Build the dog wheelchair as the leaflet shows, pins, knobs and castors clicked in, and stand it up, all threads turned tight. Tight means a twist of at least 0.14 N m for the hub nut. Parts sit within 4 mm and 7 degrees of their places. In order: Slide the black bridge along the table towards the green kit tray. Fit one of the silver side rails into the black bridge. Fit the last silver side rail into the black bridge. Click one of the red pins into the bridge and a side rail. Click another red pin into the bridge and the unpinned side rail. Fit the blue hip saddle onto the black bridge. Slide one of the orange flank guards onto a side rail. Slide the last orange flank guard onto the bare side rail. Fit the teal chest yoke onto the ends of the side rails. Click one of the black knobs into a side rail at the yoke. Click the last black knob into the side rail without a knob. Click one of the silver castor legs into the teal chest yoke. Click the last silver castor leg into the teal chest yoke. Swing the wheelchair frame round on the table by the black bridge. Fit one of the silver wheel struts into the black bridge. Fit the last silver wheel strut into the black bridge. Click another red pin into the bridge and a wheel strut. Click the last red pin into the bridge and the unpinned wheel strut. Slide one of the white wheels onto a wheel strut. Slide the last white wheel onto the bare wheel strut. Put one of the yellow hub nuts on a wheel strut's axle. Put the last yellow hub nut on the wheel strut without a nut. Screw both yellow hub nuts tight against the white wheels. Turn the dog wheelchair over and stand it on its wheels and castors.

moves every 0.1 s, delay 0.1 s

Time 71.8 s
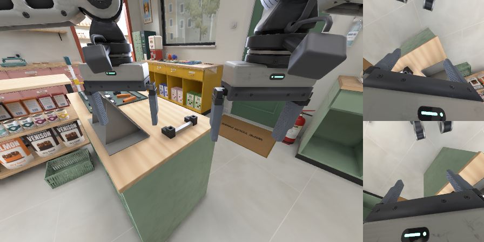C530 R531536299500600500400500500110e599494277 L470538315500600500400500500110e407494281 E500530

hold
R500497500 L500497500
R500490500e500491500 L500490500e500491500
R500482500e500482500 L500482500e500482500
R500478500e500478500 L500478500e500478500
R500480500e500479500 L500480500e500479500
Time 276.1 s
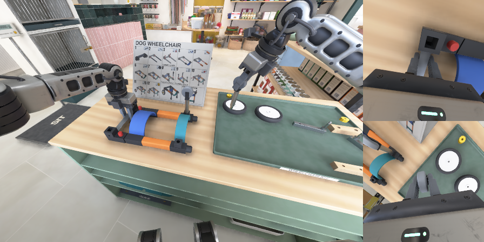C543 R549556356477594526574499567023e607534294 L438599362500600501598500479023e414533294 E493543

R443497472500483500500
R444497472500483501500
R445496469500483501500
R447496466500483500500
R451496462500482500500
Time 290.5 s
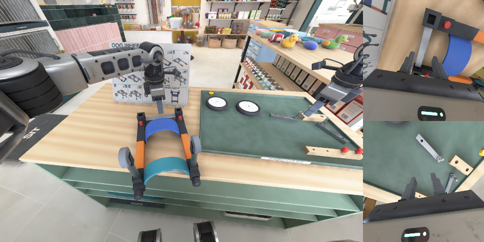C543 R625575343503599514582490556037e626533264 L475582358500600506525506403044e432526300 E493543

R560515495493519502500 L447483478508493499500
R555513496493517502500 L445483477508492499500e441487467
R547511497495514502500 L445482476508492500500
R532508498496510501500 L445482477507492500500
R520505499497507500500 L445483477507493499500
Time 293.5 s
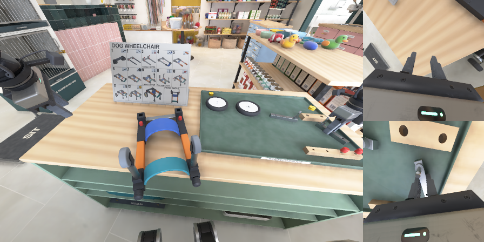C543 R657599340500600500597500525015e618541280 L408562330494593536557532425037e375522249 E493543

R500490500 L462518483490480495500
R498480500 L456520479488476494500e496503485
R490473499502497503500 L454522477487474493500
R479472499505494507500 L455520478487474493500
R462473498509490512500 L460518481489477494500
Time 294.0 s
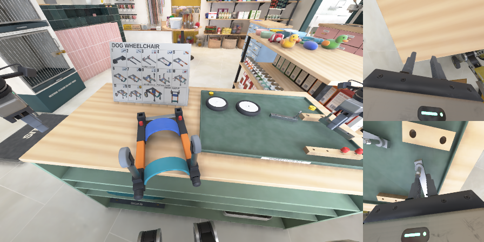C543 R654590340497600502596502528015e620538277 L387572319495599514586511450037e373524242 E493543

R447475497512487517500 L468514485491482496500
R439475496513485520500 L478510489494488498500
R435473496513484521500 L487506494496493499500
R434472495514483522500 L494503497498496499500
R434471495515483522500
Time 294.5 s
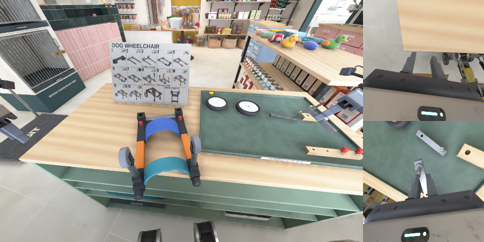C543 R624576338464591518582521554015e628533260 L374578313500600500596500473037e372526241 E493543

R435471495515483522500
R435471494514483522500
R435471494514484521500
R436470494514484521500
R436469493514483522500
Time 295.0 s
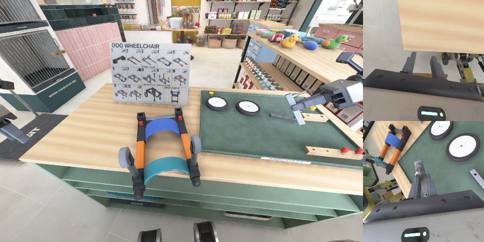C543 R590561335427565522550529581015e630528251 L374578313500600500596500474037e372526241 E493543

R436469493515483522500
R437470492515484522500
R439469491515484521500
R440470491514484521500
R443471492513484520500e493515528
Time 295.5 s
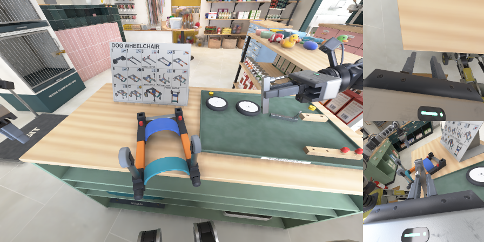C543 R556545330404527508513517598015e629531255 L374578313500600500596500474037e372526241 E493543

R452476493511487517500e492512527
R462480494510490514500
R474487495507493509500
R485492497504496505500
R493496499501498503500
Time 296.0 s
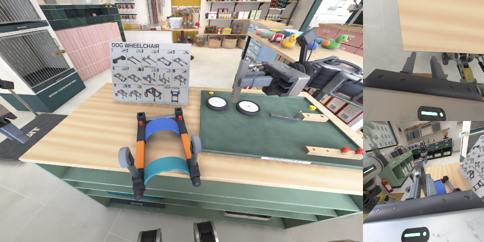C543 R536535327400504491491501600015e625537268 L374577313500600500596500474037e372526241 E493543

hold
hold
R501500500
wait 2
B500500499
B500500494
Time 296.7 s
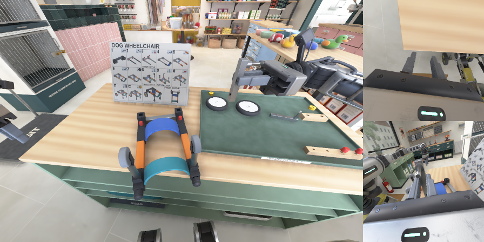C543 R535534327401501490490500599015e624538269 L374578313500600500596500474037e372526241 E493543

B500500487
B500500480
B500500474
L500500501 B500500468
B500500461
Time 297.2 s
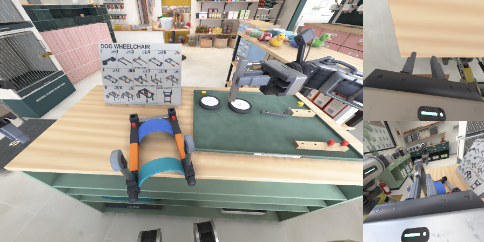C543 R535534327401501490490500599015e623538271 L374578313500600500596500474037e372526239 E493543

R501500500 L501500501 B500500455
L501500500 B500500449
B500500444
B500500439
B500500435
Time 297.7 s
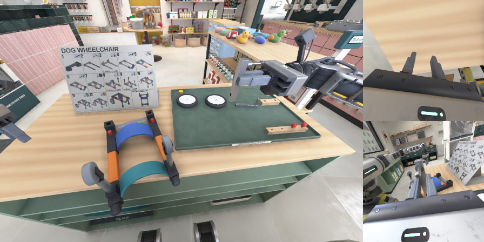C543 R535534327401501490490500599015e623538272 L374578313500600500596500474037e372526238 E493543

B500500431
L500500501 B500500427
L501500501500501500500 B500500423
B500500420
R501500499 B500500418
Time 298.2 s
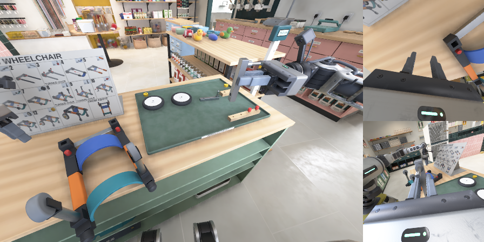C543 R535534327401501490490500599015e623538273 L374578313500600500596500473037e372526238 E493543

B500500417
B500500415
B500500414
B500500414
B500500415
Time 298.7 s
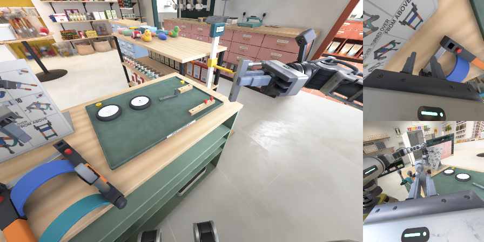C543 R535534326401501490490500599015e623538273 L374578313500600500596500473037e372526237 E493543

B500500416
B500500417
B500500419
B500500421
B500500424
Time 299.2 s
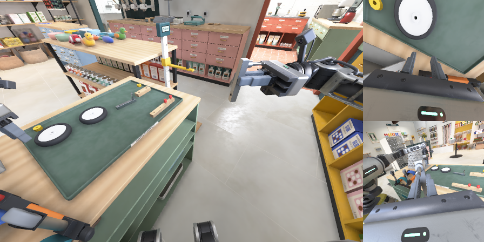C543 R535534326401501490490500599015e623538272 L374578313500600500596500473037e372526238 E493543

B500500428
B500500432
R499500500 B500500436
B500500441
L499500499 B500500446
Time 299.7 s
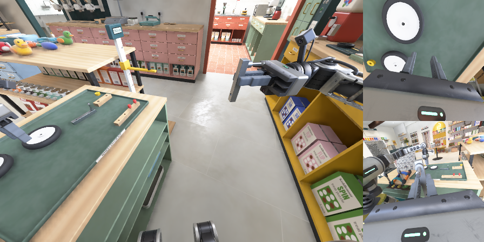C543 R535534326401501490490500599015e623538272 L374578313500600500596500473037e372526239 E493543

B500500452
B500500458
B500500464
B500500469
R499499501 B500500476
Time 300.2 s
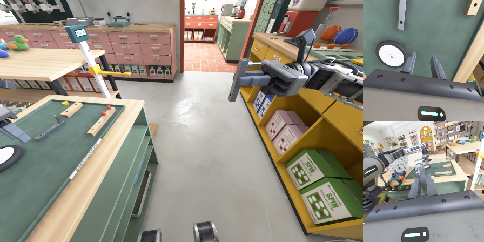C543 R535534326401501490490500599015e624538270 L374578313500600500596500473037e372526240 E493543

B500500483
R499500500 L499500499500499500500 B500500490
hold
hold
hold
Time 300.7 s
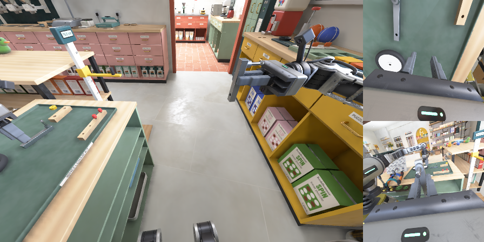C543 R535534327401501490490500599015e624538269 L374578313500600500596500474037e372526241 E493543

hold
L499500501
L496503505
L492506511
L483511521
L476516531
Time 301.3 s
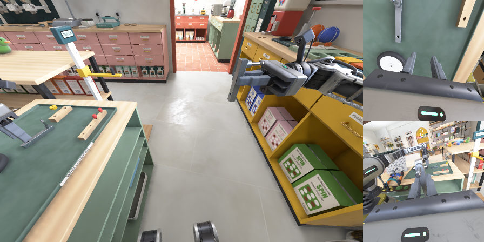C543 R535534327401501490490500599015e624538269 L372579315500600500596500474037e373526243 E493543

L472518535
L472518535
L476520530
L484525522
L490527512
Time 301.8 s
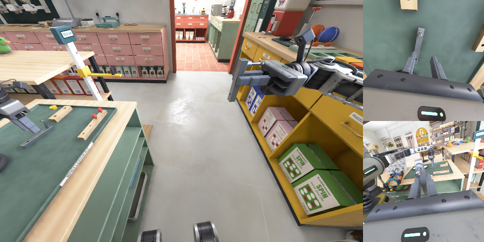C543 R535534327401501490490500599015e624538269 L358588332501600499596499474037e381529264 E493543

L495526505
L499519501
hold
L500502500
hold
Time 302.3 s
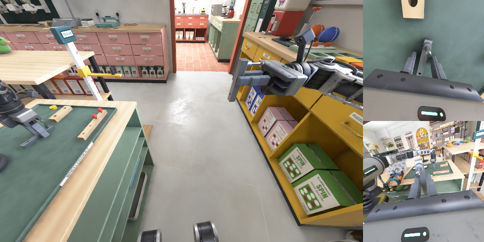C543 R535534327401501490490500599015e624538269 L356599335500600500596500474037e385534270 E493543

L500500500
R498502502 L500500500500500500463
R494505506
R488511515
R480517524
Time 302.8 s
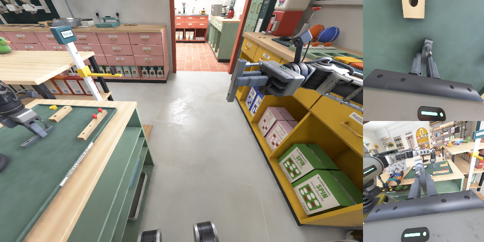C543 R534535328401501490490500599015e623539271 L356599335500600500596500474015e385534270 E493543

R473523532 L500494501
R468527537 L500485501
R466530540 L506477501501501499500
R465530541 L516474503502502497500
R467529539 L530477507504504495500
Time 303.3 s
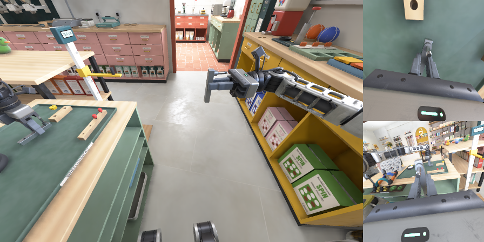C543 R519547345401501489489500599015e610549288 L357593335501600500596500473015e384531269 E493543

R471526535e460509529 L546483511507506492500
R477520528 L556487513508507490500
R484513519 L560488514508507489500
R492508510 L561488514509507489500e498496497
R498503504 L560487514509507489500e499497498
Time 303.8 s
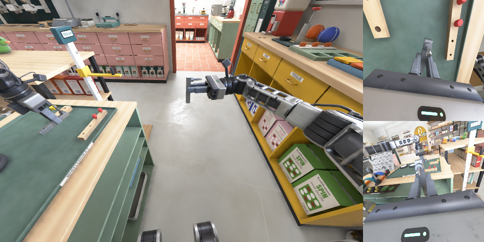C543 R505559361401501489489500599015e590554302 L381584341515598512592490462015e381529263 E493543

R500500501 L560486514509508489500
L561487514509508489500
L561487513509508489500
L560486513508507489500
L560486514509507489500
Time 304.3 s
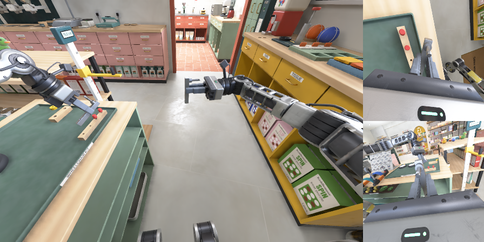C543 R504560362401501490490500599015e589555302 L413577349536590524583481448015e381529265 E493543

L560486514509507490500
L559486513509508490500e510502516
L559485512509508490500e513502517
L554487511508507490500e513505516
L546489510507506491500e512505514
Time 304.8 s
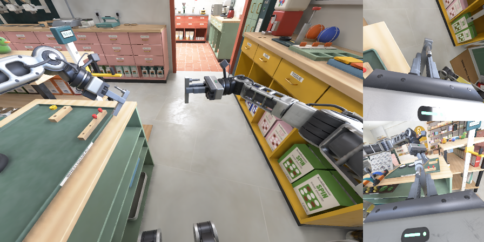C543 R504560362401501490490500599015e589555302 L442571355554579530572476435015e387531273 E493543

L534491507505504493500
L522494505503503496500
L512496502502502498500
L505499501
hold
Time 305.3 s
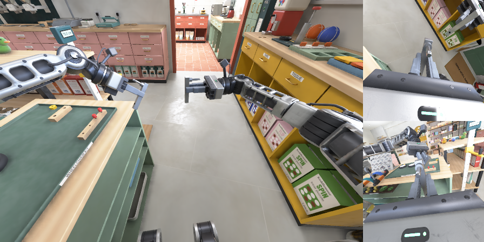C543 R504560362401501490490500599015e589554302 L462565359566568532562475426015e392532278 E493543

hold
hold
B500500502
B500500506
B500500512
B500500518
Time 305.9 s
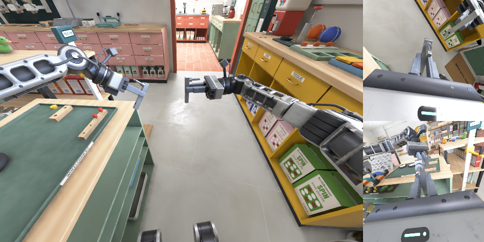C543 R504560362401501490490500599015e589554302 L462565360566568532562475426015e392532278 E493543

B500500525
R499500500 L499500500 B500500531
B500500537
B500500543
L500500500500499500500 B500500549
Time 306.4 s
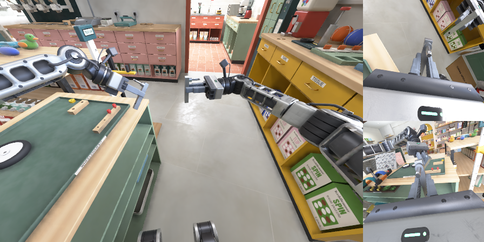C543 R504560362401501490490500599015e589554302 L462565360566568532562475426015e392532278 E493543

L499500499 B500500554
B500500558
R499500500 B500500563
B500500567
B500500571
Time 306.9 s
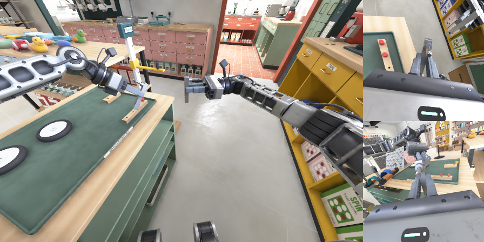C543 R504560362401501490490500599015e589554303 L462565359565568533563475427015e391532278 E493543

B500500575
B500500578
B500500580
B500500582
B500500584
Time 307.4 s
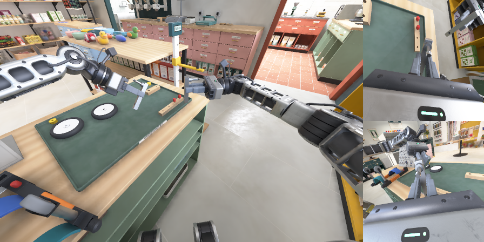C543 R504560362401501489489500599015e589554303 L462565359565568533563475427015e391532278 E493543

L499499500 B500500586
B500500586
B500500586
B500500586
B500500585
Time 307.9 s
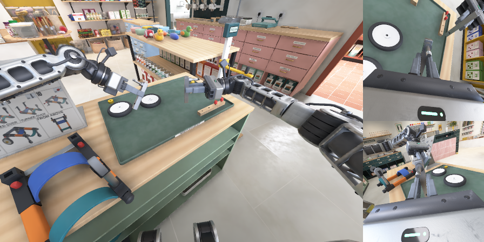C543 R504560362401501489489500599015e589554303 L462565359565568533563475427015e391532278 E493543

B500500584
B500500582
B500500580
B500500577
L501500500 B500500574
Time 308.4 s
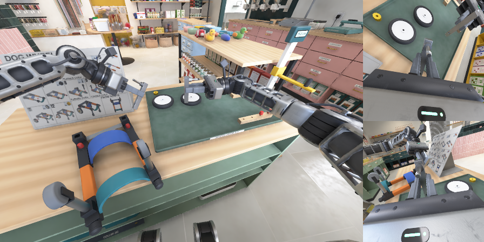C543 R504560362401501489489500599015e589554303 L462565359565568533563475427015e391532278 E493543

B500500570
B500500566
B500500562
B500500557
B500500552
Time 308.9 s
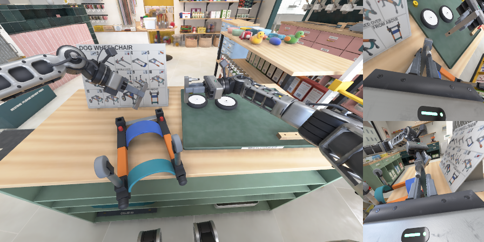C543 R504560362401501489489500599015e587554304 L462565359565568533563475427015e390532275 E493543

B500500547
L501500500 B500500542
R501499500 B500500536
B500500529
B500500523
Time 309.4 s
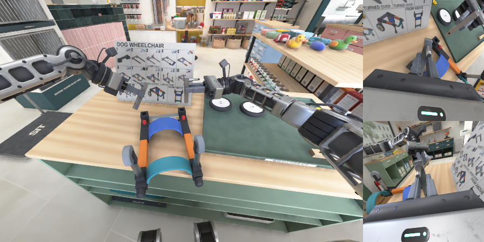C543 R504560362401501490490500599015e589554303 L462565359565568533563475427015e392532278 E493543

R501500500 B500500517
L501500500 B500500511
hold
R501500500 L501500500500501500500
hold
